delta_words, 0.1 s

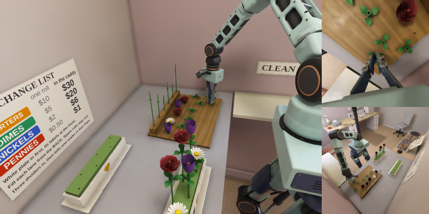R 232 575 930, 0 100 0, -59 0 80, 10. Base. Camera 615, -4 54 84, 100 8 0

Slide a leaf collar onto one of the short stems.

R left 4 up 27 near 1 cw 2 close 9 B500500500
